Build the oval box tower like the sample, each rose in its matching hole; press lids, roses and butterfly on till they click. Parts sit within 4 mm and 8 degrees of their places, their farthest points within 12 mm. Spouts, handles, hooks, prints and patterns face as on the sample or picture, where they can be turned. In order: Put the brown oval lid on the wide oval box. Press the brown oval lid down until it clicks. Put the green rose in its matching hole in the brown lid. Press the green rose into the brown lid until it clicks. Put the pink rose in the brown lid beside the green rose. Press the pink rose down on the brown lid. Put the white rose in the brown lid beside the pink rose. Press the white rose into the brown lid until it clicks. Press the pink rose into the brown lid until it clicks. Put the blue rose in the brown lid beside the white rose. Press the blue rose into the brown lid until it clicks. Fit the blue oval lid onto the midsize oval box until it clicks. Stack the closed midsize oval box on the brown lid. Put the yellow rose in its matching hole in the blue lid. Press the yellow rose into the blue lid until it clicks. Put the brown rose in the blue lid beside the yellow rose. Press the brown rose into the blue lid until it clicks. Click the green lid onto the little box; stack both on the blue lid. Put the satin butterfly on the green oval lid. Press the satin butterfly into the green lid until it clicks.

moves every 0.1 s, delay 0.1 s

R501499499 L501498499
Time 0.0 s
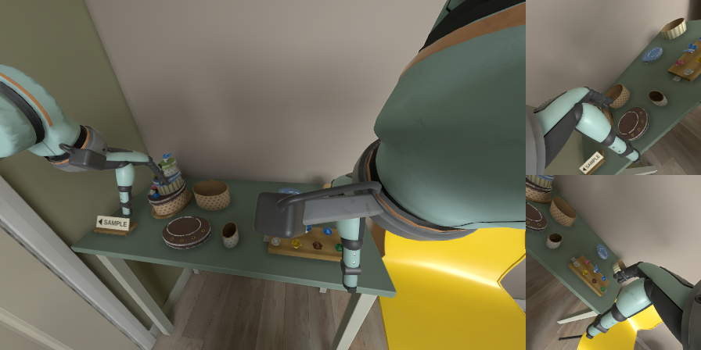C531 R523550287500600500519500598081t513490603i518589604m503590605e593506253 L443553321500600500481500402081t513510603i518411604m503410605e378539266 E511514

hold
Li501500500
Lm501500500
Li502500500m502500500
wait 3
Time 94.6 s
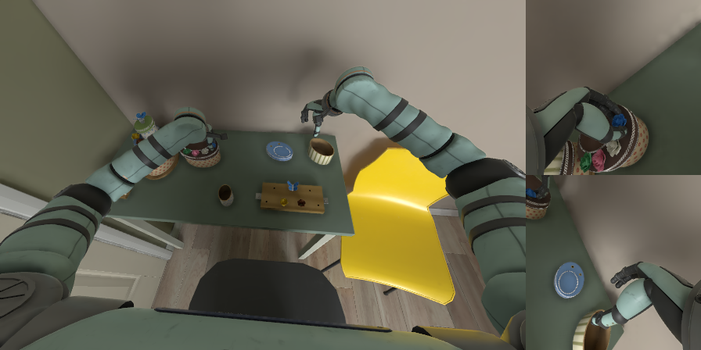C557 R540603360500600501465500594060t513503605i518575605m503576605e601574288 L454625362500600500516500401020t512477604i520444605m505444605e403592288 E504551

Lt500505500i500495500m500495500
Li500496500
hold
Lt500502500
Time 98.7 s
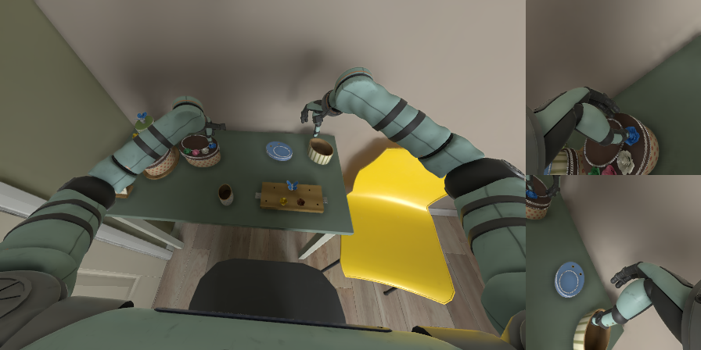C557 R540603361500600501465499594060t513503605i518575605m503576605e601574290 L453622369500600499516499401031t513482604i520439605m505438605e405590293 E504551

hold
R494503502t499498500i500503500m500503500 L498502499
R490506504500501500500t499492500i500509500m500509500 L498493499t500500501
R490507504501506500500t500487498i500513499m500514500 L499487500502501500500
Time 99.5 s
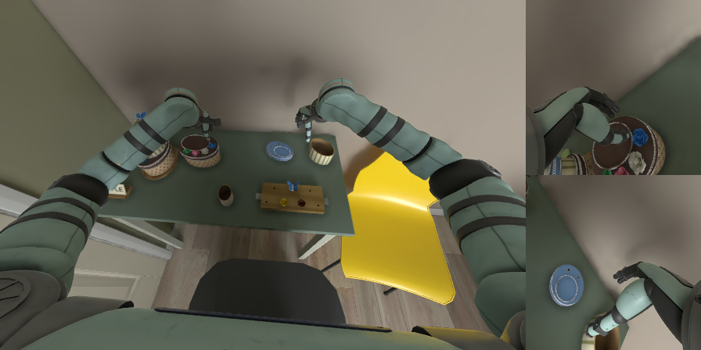C557 R535609362500600503483497598081t513490603i518588604m503589605e596577290 L452616368500600500507500400032t513483605i520439605m505438605e403587292 E504551

R485519506502518500500 L498485500500517500500
R485520506502518499500 L497485499500517500500
R485520505503517499500 L498485499500518500500
R485519504503517500500 L499484498500518500500
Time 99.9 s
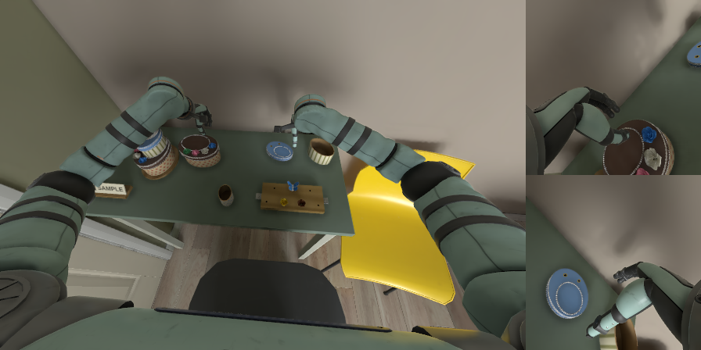C557 R529618365502600505510494599081t513489603i518589604m503589605e586582292 L452610368500600500481500402032t513483605i520439605m505438605e399583291 E504551

R486519504503517500500 L499484498500517500500
R488516503503517500500 L498485499500516500500
R490513502503516500500 L499488499500515500500
R491512502502515500500 L500493499500510500500
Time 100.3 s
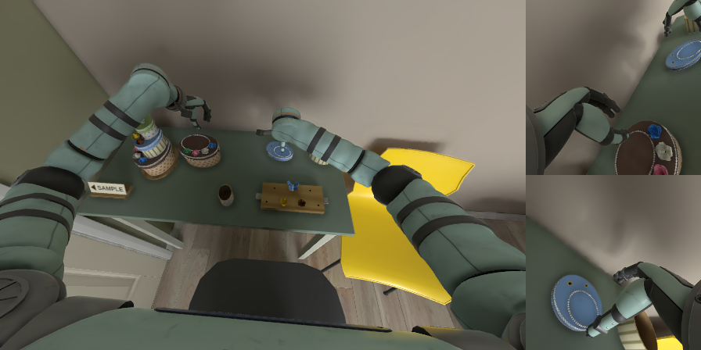C557 R523626368504600509535491593081t513489603i518589604m503589605e573587294 L451604368500600500456500410032t513483605i520439605m505438605e397580291 E504551

R492511502502512500500 L500498499500504500500
R493512502501507500500
R494513502 L501500498
R497507501 L501499498500500500500
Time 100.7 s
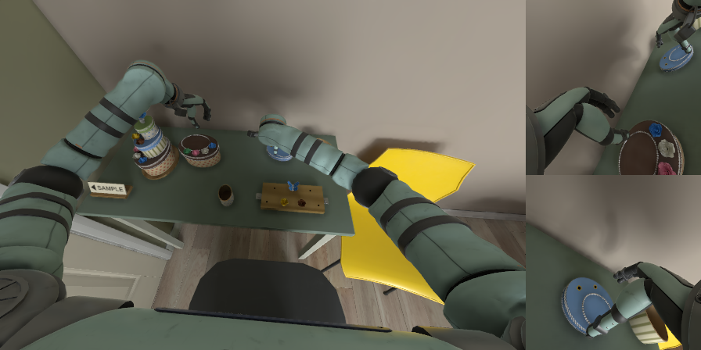C557 R519632369505599509549489587081t513489603i518589604m503589605e563589294 L451603368500600500450500413032t513483605i520439605m505438605e396579291 E504551

R500501499
hold
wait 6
R502498499
hold
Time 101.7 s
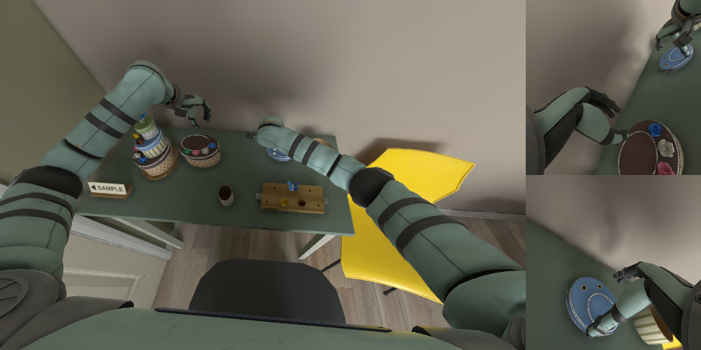C557 R519634369505599510548489587081t513489603i518589604m503589605e561589294 L451603368500600500450500413032t513483605i520439605m505438605e396579291 E504551

hold
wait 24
R501504498500501500500
R502509497
R502512498
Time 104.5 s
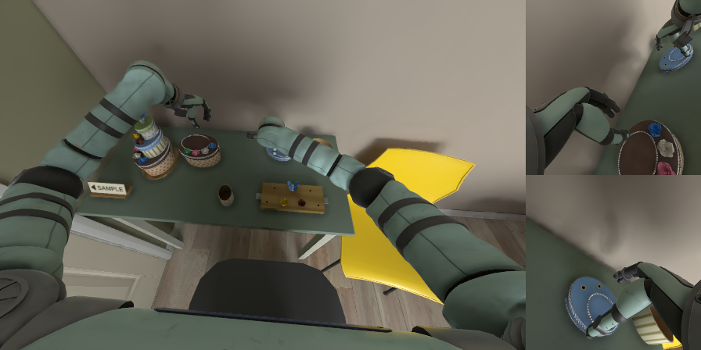C557 R519635369505599510549489587081t513489603i518589604m503589605e561589294 L451603368500600500450500413032t513483605i520439605m505438605e396579291 E504551

R501513498e497500501
R501511498
R501509499
L501498499
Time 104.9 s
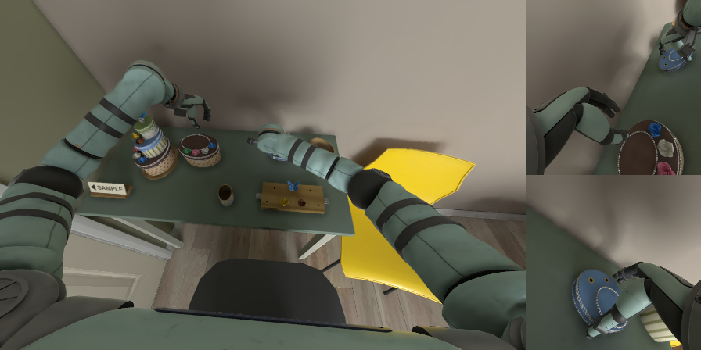C557 R519641369506599510549489586081t513489603i518589604m503589605e560590293 L451603367500600500450500413032t513483605i520439605m505438605e396579291 E504551

hold
hold
hold
R501499499t500510501i500492501m500495500
hold
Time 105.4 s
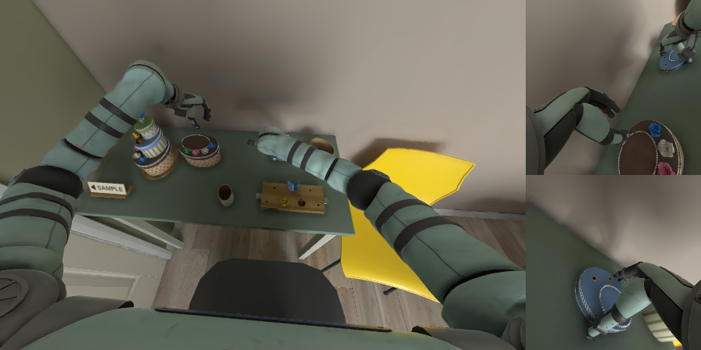C557 R519642369505599509549489586081t513490603i518589604m503589605e560590293 L451603368500600500450500413032t513483605i520439605m505438605e396579291 E504551

Ri500493501m500495500
Rt500501501i500499501m500495500
Rt500508501i500493501m500498500
Rt501524501i500483502m500494500
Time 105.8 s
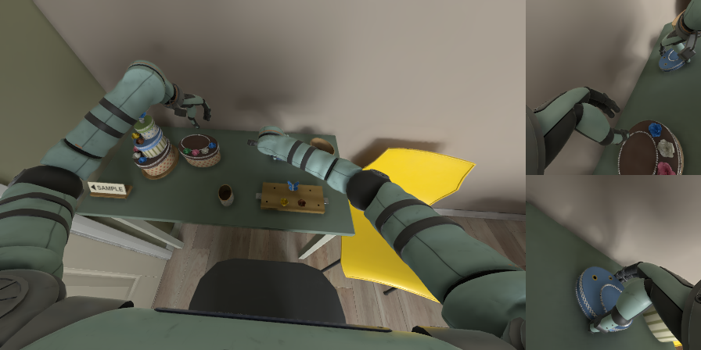C557 R519642369505599509549489586079t513493604i518586605m503584605e560590293 L451603368500600500450500413032t513483605i520439605m505438605e396579291 E504551

Rt502540497i499474501m500490500
Rt502545495i499471500m500486500
Ri499470500
hold
Rm501486500
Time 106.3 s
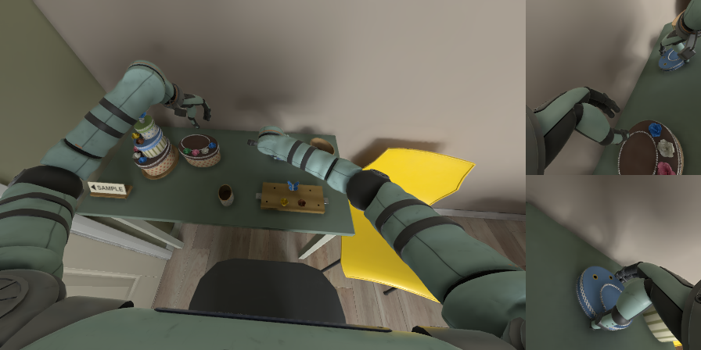C557 R519642369505599509549489586073t512498604i518584605m503584605e560590293 L451603368500600500450500413032t513483605i520439605m505438605e396579291 E504551

Rt503542494
hold
R501494498
R502484498
R506473498
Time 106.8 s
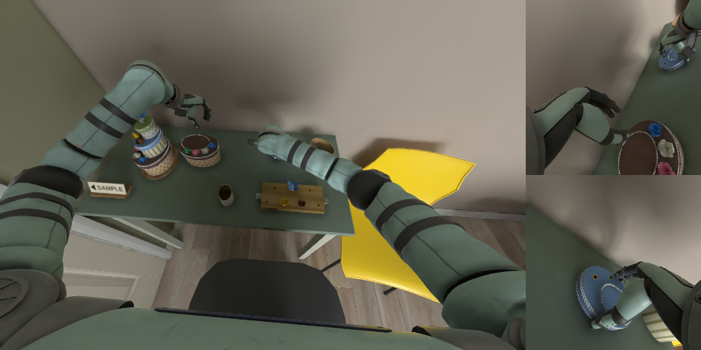C557 R519641369506599509549489586073t513498604i519584605m504584605e560590293 L451603368500600500450500413032t513483605i520439605m505438605e396579291 E504551

R513464498
R520464497500503500500
R525473497500507500500e515495502
R531482496500511499500e514497500
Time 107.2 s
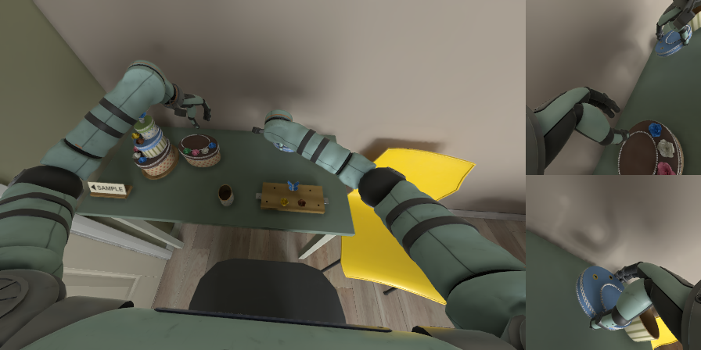C557 R525627368505599509552489585073t513498604i519584605m504584605e567589294 L451603368500600500450500413032t513483605i520439605m505438605e396579291 E504551

R539488496500514499500
R544492496500516499500
R547495495500517499500
R544497495500516499500
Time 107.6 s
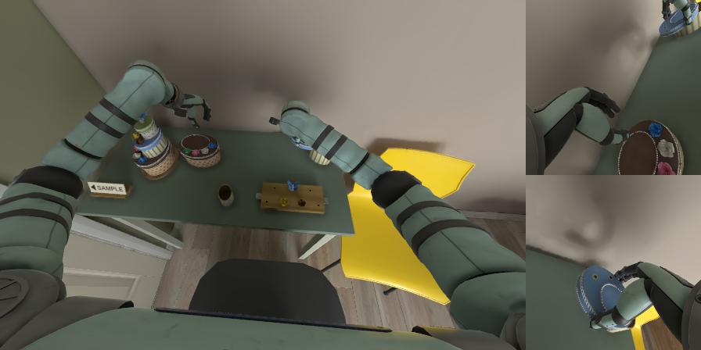C557 R543623367508599508569489572073t513498604i519584605m504584605e574590292 L451603368500600500450500413032t513483605i520439605m505438605e396579291 E504551

R536498496501513499500e511502496
R527500496501510499500e509500498
R521501497500505499500
R515501497
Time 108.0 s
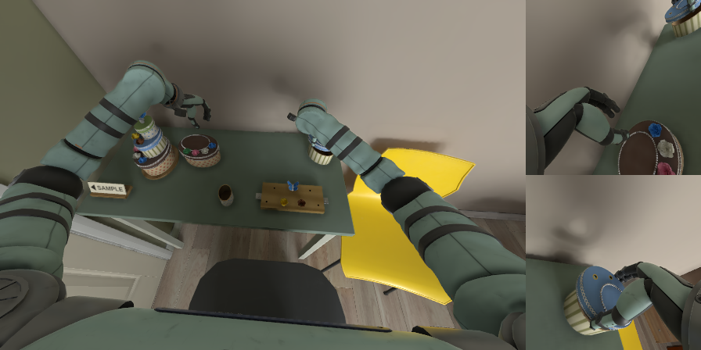C557 R557623365510599507580488558073t513498604i519584605m504584605e579591289 L451603368500600500450500413032t513483605i520439605m505438605e396579291 E504551

R508499498
hold
hold
hold
hold
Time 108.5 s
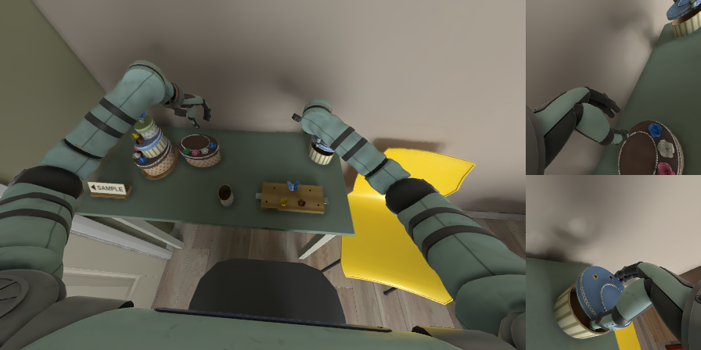C557 R560623365511599507580487558073t513498604i519584605m504584605e582592289 L451603368500600500450500413032t513483605i520439605m505438605e396579291 E504551

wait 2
R500504497499501500500
R499509496497501500500t504542495i498470500
R499512497
R499512499
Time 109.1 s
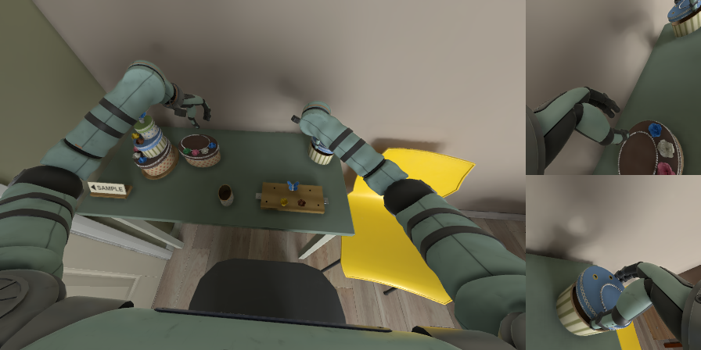C557 R560625364511599504581489558073t513498604i518584605m504584605e581592288 L451603368500600500450500413032t513483605i520439605m505438605e396579291 E504551

R500511499
R501508498
R501507498
R501507499
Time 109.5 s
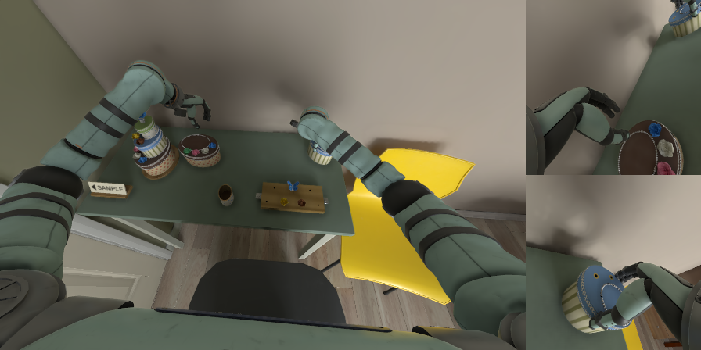C557 R559629365511599504581489558073t514498604i518584605m503583605e580593289 L451603368500600500450500413032t513483605i520439605m505438605e396579292 E504551

hold
Rt501542494
R501505498
R501498498
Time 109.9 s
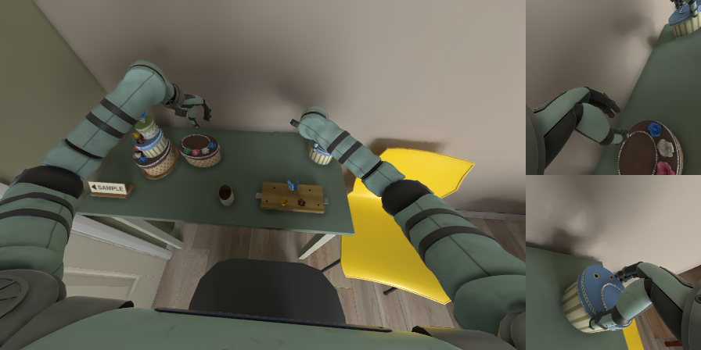C557 R559629365510599504581490558073t514498604i518584605m503583605e580593289 L451603368500600500450500413032t513483605i520439605m505438605e397579292 E504551

R501491498
R501485499
R501481498e501494504
R500487497
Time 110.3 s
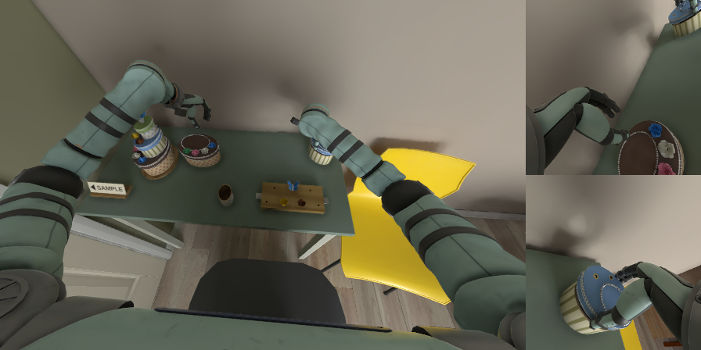C557 R559626364510599504581489558073t513498604i518584605m503583605e580593288 L451603368500600500450500413032t513483605i520439605m505438605e396579291 E504551

hold
hold
hold
hold
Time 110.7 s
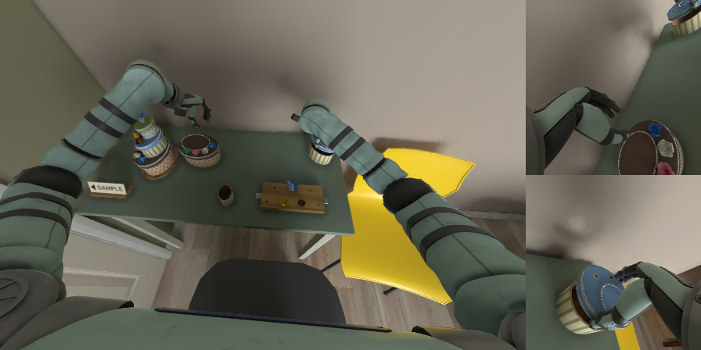C557 R559623364511599504581489558073t513498604i518584605m503583605e581592289 L451603368500600500450500413032t513483605i520439605m505438605e396579291 E504551

R501498499
hold
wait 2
R501504498499499499500
R501509498
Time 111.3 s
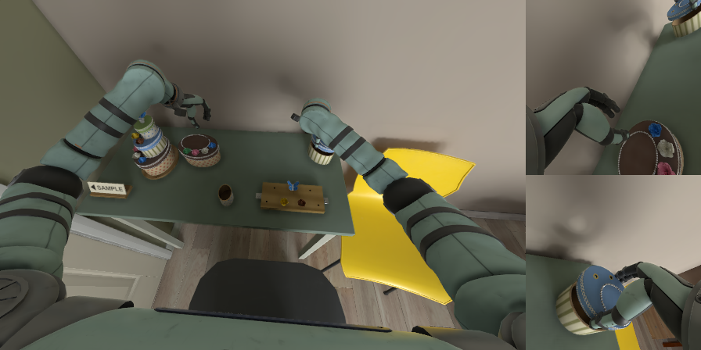C557 R559623364511599504581489558073t513498604i518584605m503583605e581592289 L451603367500600500450500413032t513483605i520439605m505438605e396579291 E504551

R500511498499499499500
R500511499
R501510499
R500508498
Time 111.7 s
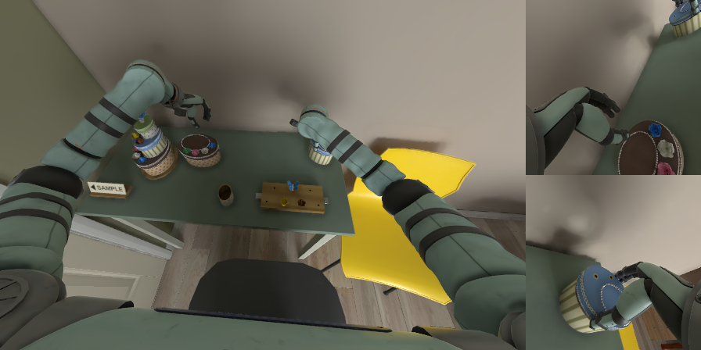C557 R560628364513599502580488559073t513498604i518584605m503583605e580593288 L451603367500600500450500413032t513483605i520439605m505438605e396579291 E504551

R501507498
hold
Rt504542494m500486500
hold
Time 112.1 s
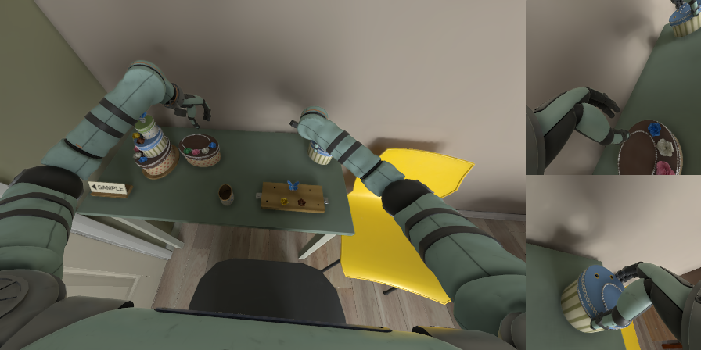C557 R560629365512599502580489559073t512499604i518584605m503584605e580593289 L451603368500600500450500413032t513483605i520439605m505438605e397579292 E504551

R501504499
R501497499
R501490499
R501484498
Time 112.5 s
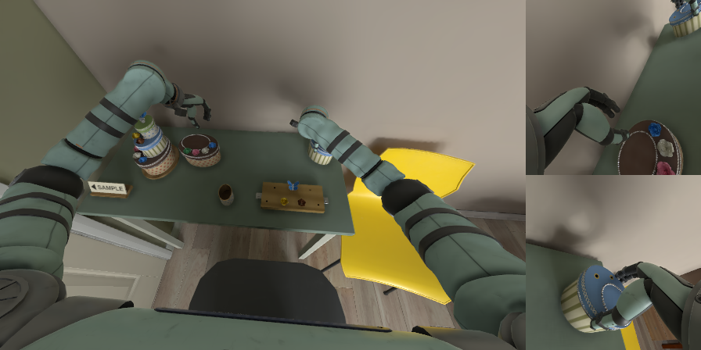C557 R560629365512599502580490559073t513498604i518584605m503584605e580593289 L451603368500600500450500413032t513483605i520439605m505438605e397579292 E504551

R500481497e501494503
R500487498
hold
hold
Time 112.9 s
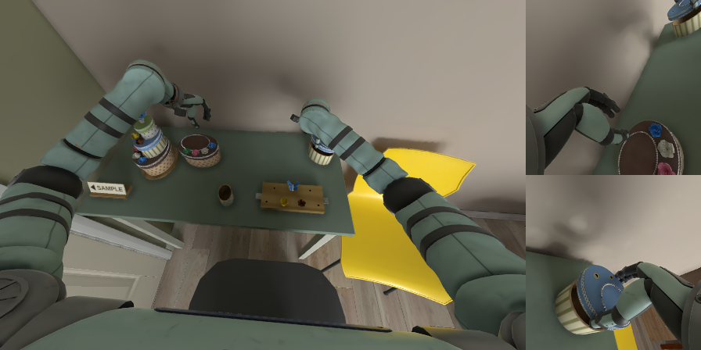C557 R559623364512599503580489559073t513498604i517584605m503583605e581592289 L451603367500600500450500413032t513483605i520439605m505438605e396579291 E504551

hold
hold
hold
hold
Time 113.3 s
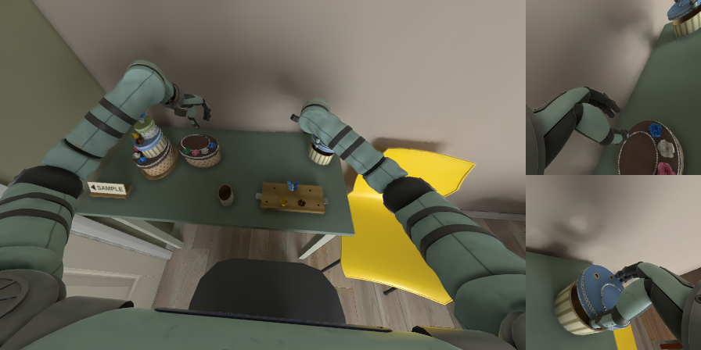C557 R559623364512599503580488559073t513498604i517584605m503583605e580591289 L451603367500600500450500413032t513483605i520439605m505438605e396579291 E504551

R500502497500499501500t502536497i499474501m501489500
R500507497500498501500t502531498i499477501m501490500
R500508498501497501500t502528499i499480501m501492500
R500507498501497501500t501526500i499481502
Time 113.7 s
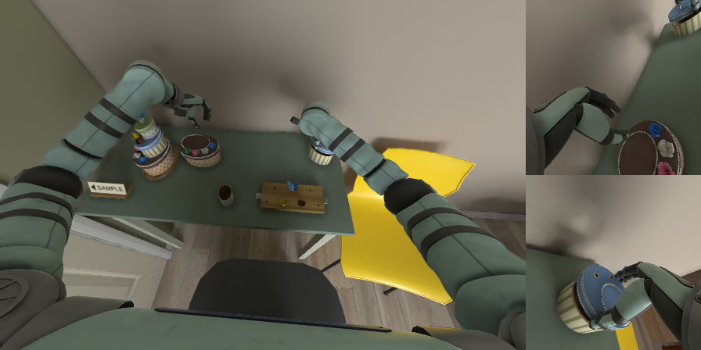C557 R559626364512599503579489561073t514498604i517584605m503584605e581592289 L451603368500600500450500413032t513483605i520439605m505438605e396579291 E504551

Rt500524500i500482502m501493500
Rt500523500i500483502
Rt500522500m500494500
R500499499i499484502
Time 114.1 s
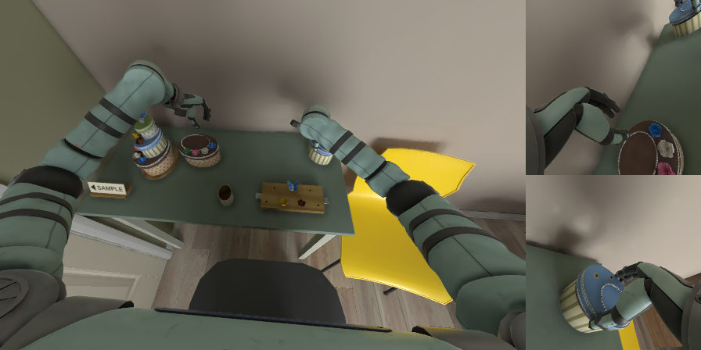C557 R559627364511599504577489562074t514497604i518585604m503584605e582593288 L451603368500600500450500413032t513483605i520439605m505438605e396579291 E504551

Rt500521500
Rt500520501
hold
Ri499485502
Rm501495501
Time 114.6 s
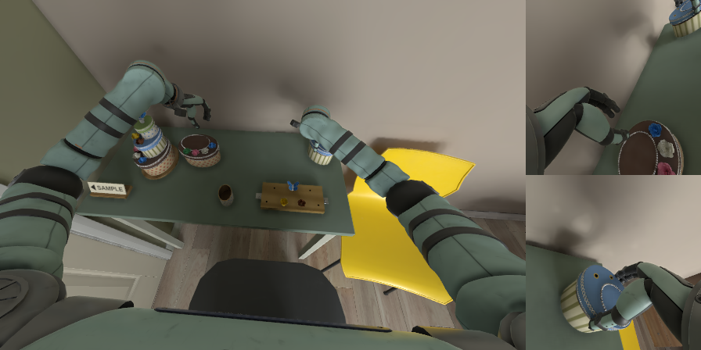C557 R559627364511599504577489562075t513497604i518584605m503584605e582593288 L451603368500600500450500413032t513483605i520439605m505438605e396579291 E504551

hold
hold
R501500498
R500503498499500501500
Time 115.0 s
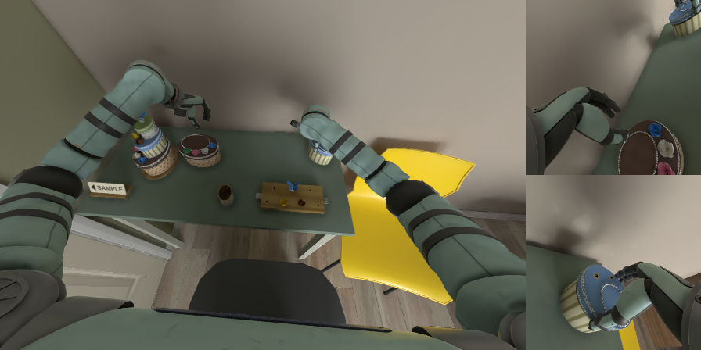C557 R559627364511599504577489562075t513497604i517585604m503584606e582593288 L451603368500600500450500413032t513483605i520439605m505438605e396579291 E504551

R500504498
R501503499
R501503499
R500503498
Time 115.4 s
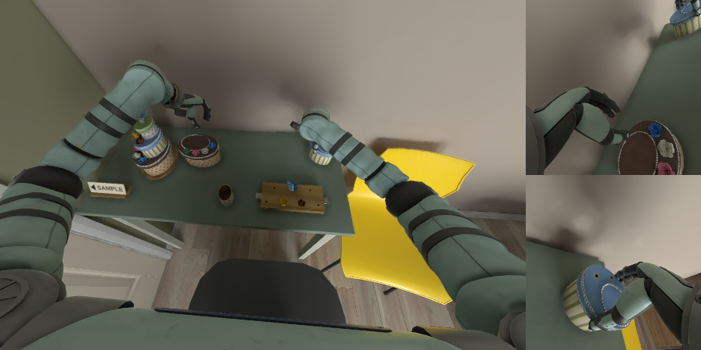C557 R559630364510599503578490562075t513497604i517585604m503584606e582593288 L451603368500600500450500413032t513483605i520439605m505438605e396579291 E504551

R500502498
hold
hold
hold
R500502499t501531499i500478502m500491500
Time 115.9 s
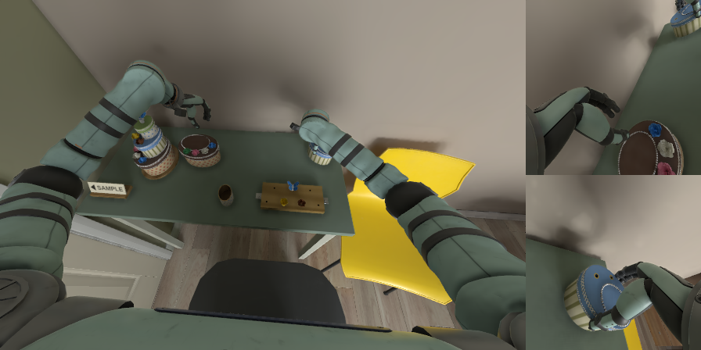C557 R559631363510599503578490562075t513497604i517585604m503584606e582593287 L451603368500600500450500413032t513483605i520439605m505438605e396579291 E504551

R500506499t502543495i500471501m500487500
R501508499i499470500m500486499
R501509499t502543494
R501510498t503543494
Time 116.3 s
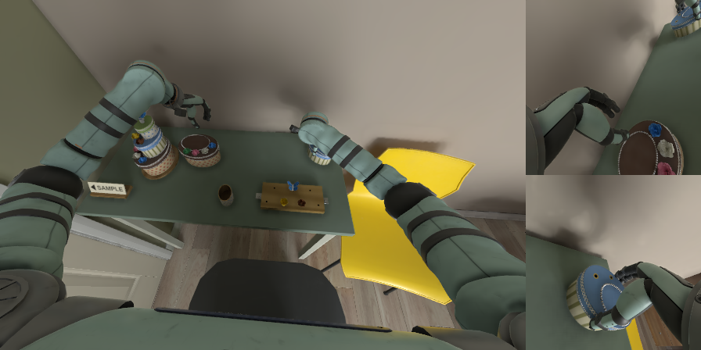C557 R559633364510599503577490562073t513498604i518584605m503583605e582594287 L451603368500600500450500413032t513483605i520439605m505438605e396579291 E504551

R501512499
hold
hold
hold
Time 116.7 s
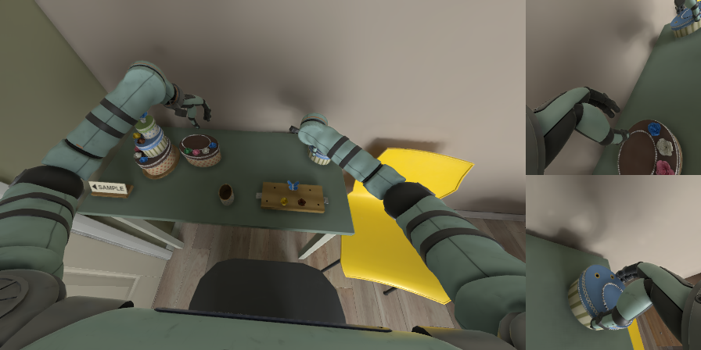C557 R559634365510599503578490562073t512499604i517585604m502584605e582594289 L451603368500600500450500413032t513483605i520439605m505438605e397579293 E504551

hold
R502502498t503538496i500472501m501487501
R501494498t502533498i500476502m501489501
R497491499t501529499i499479502m501491501e499497502
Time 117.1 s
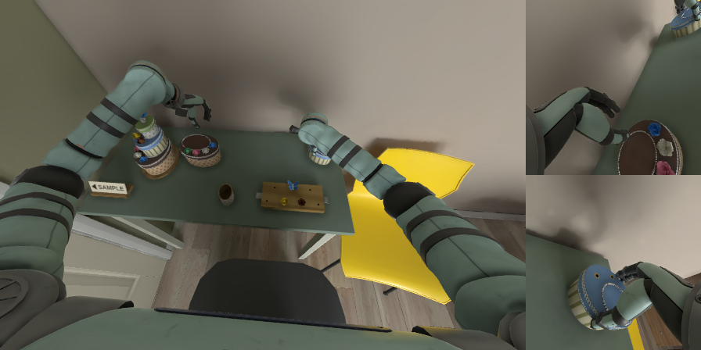C557 R559634365509600503578491562073t512499604i518584604m503584605e582594288 L451603368500600500450500413032t513483605i520439605m505438605e397579292 E504551

R492489498t501526499i499481502m501492500e496496504
R489491496501497499500t501524500i499482502e496497502
R488494496501492499500t501523500i499483502m500493500
R490497497500487500500t501522500
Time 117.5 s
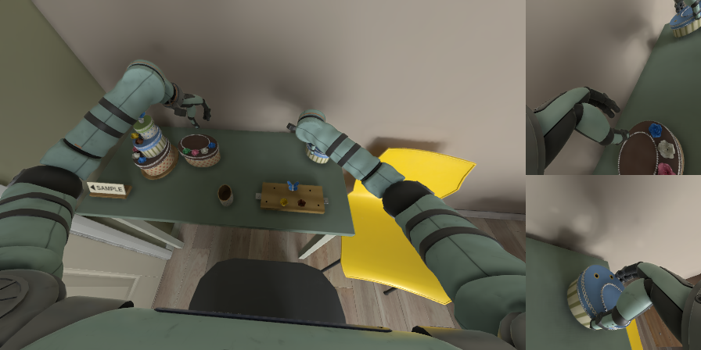C557 R556631363510599503576490564074t512498604i518585604m503584605e581593288 L451603367500600500450500413032t513483605i520439605m505438605e396579291 E504551

R493499498499484500500t501522500i499484502m500494500
R493498498500482500500t501521500
R492498497500482500500t501520501
R490498497500482500500i499485502
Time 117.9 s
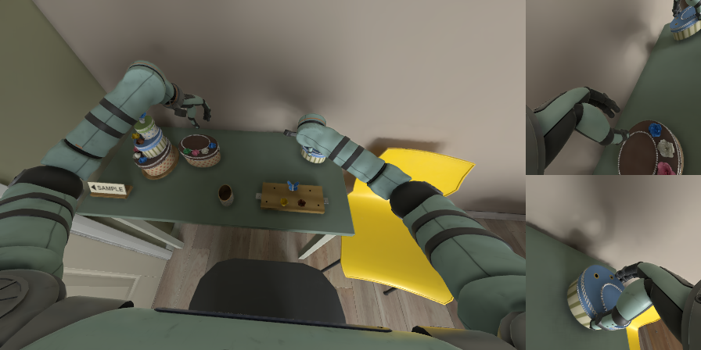C557 R551631363510599505559490580074t512498604i518585604m503584605e585592287 L451603368500600500450500413032t513483605i520439605m505438605e396579291 E504551

R489498497500481501500
R488498497500481501500t501520501m500495501
R487499498500482500500e509492502
R486499498500482500500
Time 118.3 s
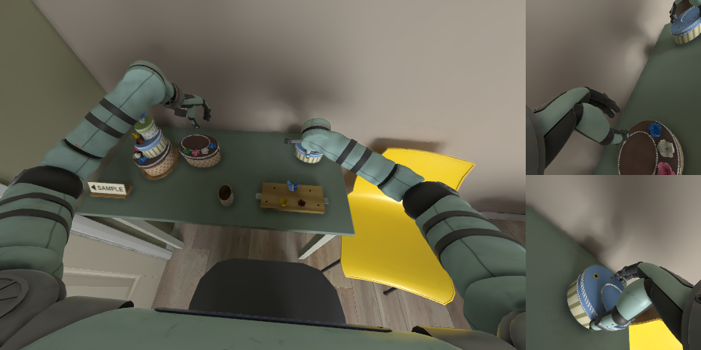C557 R546631362508599508535490593075t512497604i518585604m503584605e590591286 L451603368500600500450500413032t513483605i520439605m505438605e396579291 E504551

R486498498500482500500
R486497497500482500500
R486498497500482500500
R486499497500481501500
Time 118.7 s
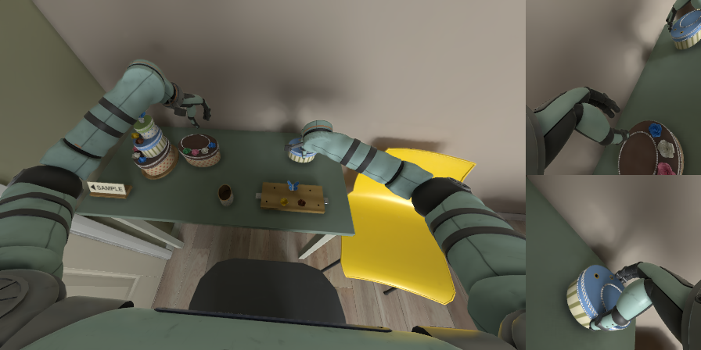C557 R540630362506599510507490599075t512497604i518585604m503584605e593587286 L451603367500600500450500413032t513483605i520439605m505438605e396579291 E504551

R486499498500481501500
R486498498500482500500
R486498498499482500500
R486498498499482500500
